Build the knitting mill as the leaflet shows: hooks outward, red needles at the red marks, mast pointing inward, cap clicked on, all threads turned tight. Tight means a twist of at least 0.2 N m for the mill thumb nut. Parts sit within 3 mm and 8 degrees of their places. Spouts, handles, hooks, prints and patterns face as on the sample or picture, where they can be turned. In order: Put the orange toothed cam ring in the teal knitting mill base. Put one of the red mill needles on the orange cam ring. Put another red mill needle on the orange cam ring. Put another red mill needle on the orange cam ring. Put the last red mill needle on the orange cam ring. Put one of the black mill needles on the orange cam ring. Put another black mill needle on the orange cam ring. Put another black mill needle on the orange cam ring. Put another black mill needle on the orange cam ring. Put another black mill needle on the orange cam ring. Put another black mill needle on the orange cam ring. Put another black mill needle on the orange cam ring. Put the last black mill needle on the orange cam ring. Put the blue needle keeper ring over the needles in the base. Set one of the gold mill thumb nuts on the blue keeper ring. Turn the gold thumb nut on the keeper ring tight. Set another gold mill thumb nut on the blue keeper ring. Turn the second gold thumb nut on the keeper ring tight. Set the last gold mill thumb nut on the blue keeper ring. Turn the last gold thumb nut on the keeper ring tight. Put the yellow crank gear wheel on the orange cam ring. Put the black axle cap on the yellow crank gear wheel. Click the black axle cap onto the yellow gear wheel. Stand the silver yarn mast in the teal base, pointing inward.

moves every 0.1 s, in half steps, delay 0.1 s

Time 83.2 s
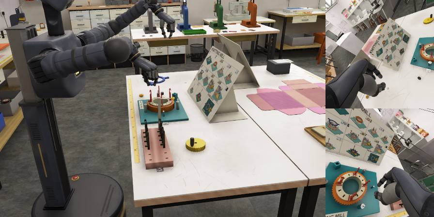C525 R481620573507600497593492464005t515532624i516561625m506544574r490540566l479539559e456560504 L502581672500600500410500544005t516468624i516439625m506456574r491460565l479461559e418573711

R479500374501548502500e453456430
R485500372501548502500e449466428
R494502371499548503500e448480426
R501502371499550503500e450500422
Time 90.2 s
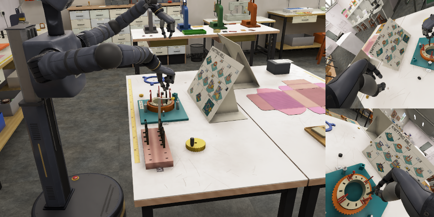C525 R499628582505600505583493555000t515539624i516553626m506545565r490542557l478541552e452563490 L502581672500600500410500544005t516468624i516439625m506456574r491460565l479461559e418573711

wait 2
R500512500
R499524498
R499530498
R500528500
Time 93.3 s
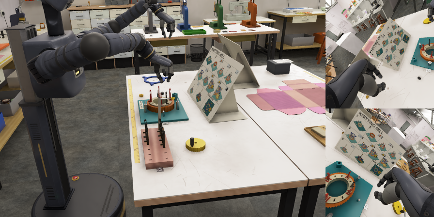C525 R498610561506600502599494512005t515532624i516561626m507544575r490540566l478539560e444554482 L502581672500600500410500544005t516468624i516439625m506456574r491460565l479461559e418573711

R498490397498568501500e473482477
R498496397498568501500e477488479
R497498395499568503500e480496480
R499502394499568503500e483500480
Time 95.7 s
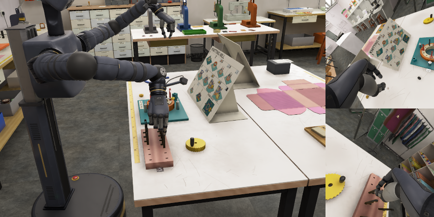C525 R497636487500600496506496400000t515538624i516553626m507544573r490540564l479539558e435565467 L502581672500600500410500544005t516468624i516439625m506456574r491460565l479461559e418573711

Rm500500497r500500497l501500498
Rm500500497l500500498
Rm500500497r500500497l500500498
R497498499
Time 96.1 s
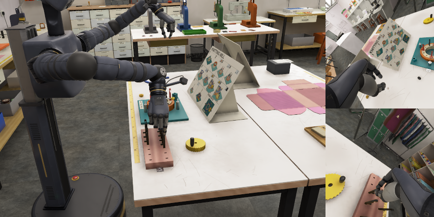C525 R497636487500600496506496400000t515538624i516553626m507544569r490540561l479539555e435565467 L502581672500600500410500544005t516468624i516439625m506456574r491460565l479461559e418573711

R497484499m500500497r500501498l500501498
R501462502
R504430507500496500500e493468504
R510406515500488500500m500501498r500501499l500501499e490456506
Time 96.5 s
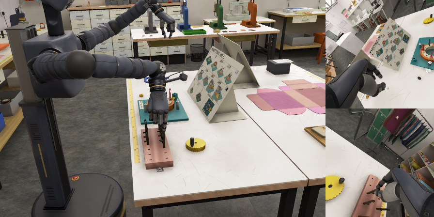C525 R497631487500600496506496400000t515538624i516553626m507544566r490541558l478540553e434564466 L502581672500600500410500544005t516468624i516439625m506456574r491460565l479461559e418573711

R524404542500470500500e495452515
R539418565500450500500
R549444580497438499500
R554466584499434498500
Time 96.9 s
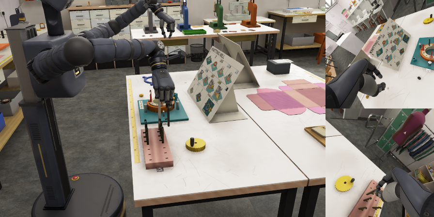C525 R503611497501600497533496406000t515538624i516553626m507545564r490542558l478541552e434554470 L502581672500600500410500544005t516468624i516439625m506456574r491460565l479461559e418573711

R552486585499434498500
R549496585499434498500e520496523
R546498587499432498500e518500521
R539500587501432497500e515504516
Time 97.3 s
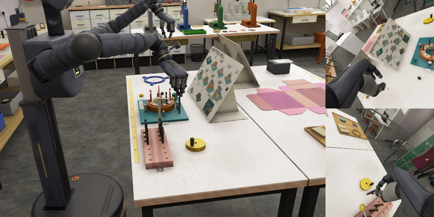C525 R515608516503600496574495433000t515538624i516553626m507545564r490542558l478541552e438552475 L502581672500600500410500544005t516468624i516439625m506456574r491460565l479461559e418572712

R529502586502434499500e512508511
R520502587502434499500e511510510
R508502587501432497500e508510505
R498500589501432497500
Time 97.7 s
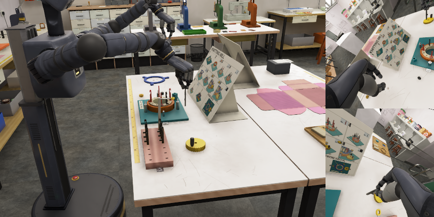C525 R521608535505600498597494478000t515538624i516553626m507545564r490542558l478541552e442553479 L502581672500600500410500544005t516468624i516439625m506456574r491460565l479461559e418573711

R489500590502432499500
R479502589503432498500
R469502589503434498500e512516507
R463502590502434499500e513512513
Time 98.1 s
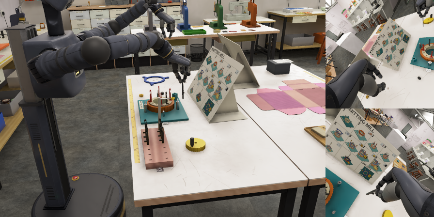C525 R517608555507600501596493528000t515538624i516553626m507545564r490542558l478541552e444556481 L502581672500600500410500544005t516468624i516439625m506456574r491460565l479461559e418573711

R458504591502432499500e519518519
R457508592503432501500e522524524
R457520589503434501500
R460534585502438499500
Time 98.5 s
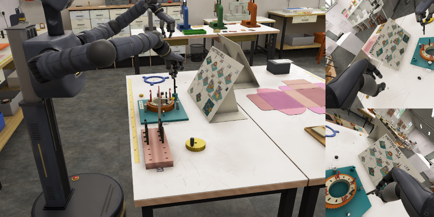C525 R508609576506600506570492571000t515538624i516553626m507545564r490542558l478541552e448560485 L502581672500600500410500544005t516468624i516439625m506456574r491460565l479461559e418573712

R471554562502454499500
R484566534502472499500
R493558512e509530506
R497538502
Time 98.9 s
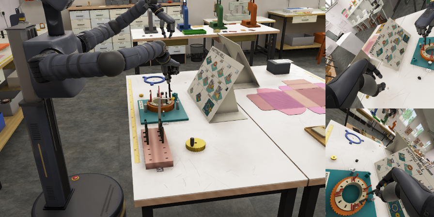C525 R503621587504600508546491589000t515538624i516553626m507545564r490542558l478541552e454570491 L502581672500600500410500544005t516468624i516439625m506456574r491460565l479461559e418573711

R499518498500500500500
R500506500
hold
hold
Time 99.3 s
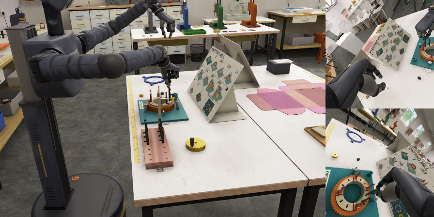C525 R503625587504600508545491589000t515538624i516553626m507545564r490542558l478541552e454572491 L502581672500600500410500544005t516468624i516439625m506456574r491460565l479461559e418572712

hold
R499504498498500501500
R497510499496498500500
R497514499
R500514500
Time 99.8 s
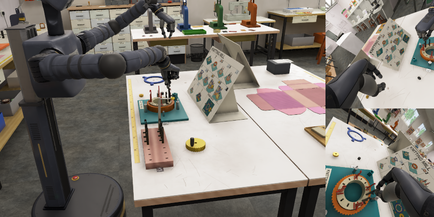C525 R503626587504600506545493589000t515538624i516553626m507545564r490542558l478541552e454572492 L502581672500600500410500544005t516468624i516439625m506456574r491460565l479461559e418572712

hold
hold
hold
R500512500
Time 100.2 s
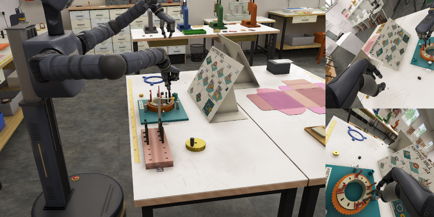C525 R503628587504600506545493589000t515538624i516553626m507545564r490542558l478541552e455573492 L502581672500600500410500544005t516468624i516439625m506456574r491460565l479461559e418572712

R500524500
R499530498
R499528498
R500518500
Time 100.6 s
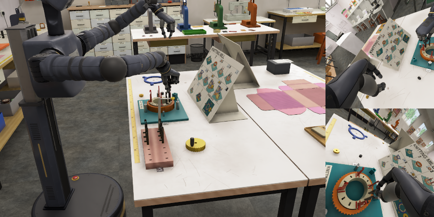C525 R503633587504600506545493589000t515538624i516553626m507545564r490542558l478541552e455575492 L502581672500600500410500544005t516468624i516439625m506456574r491460565l479461559e418572712

hold
hold
hold
hold
hold
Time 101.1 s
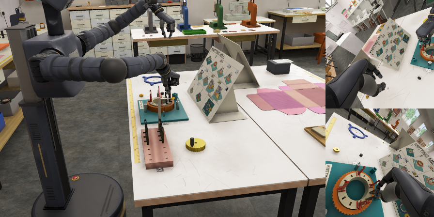C525 R503634587504600506545493589000t515538624i516553626m507545564r490542558l478541552e455576492 L502581672500600500410500544005t516468624i516439625m506456574r491460565l479461559e418572712

Rt502508498i501493498r500501500
Rt501505499i501496499
Rt500501500i500499500r500499500
Rt500498500i500501500r500499500
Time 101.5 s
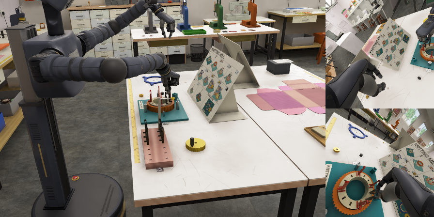C525 R503634587504600506545493589000t515539624i516553626m507545564r490542558l478541552e455576492 L502581672500600500410500544005t516468624i516439625m506456574r491460565l479461559e418572712

Rt500497500i500502500
Rt500496500i500503499
Rt500495500i499506499m500500502r500500501l500499501
Rt500498500m500498504r500499504l501498503
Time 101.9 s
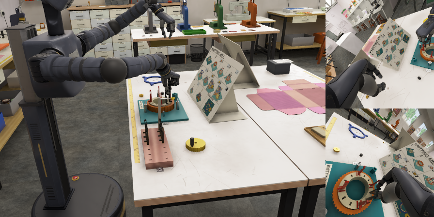C525 R503634587504600506545493589001t515535624i516556625m507545564r490541558l478541552e455576492 L502581672500600500410500544005t516468624i516439625m506456574r491460565l479461559e418572712

Rt500499500m500499503l501498503
Rm500498504l501499505
Rm500498504r500500502l500500504
R497492499t501499500r500500502
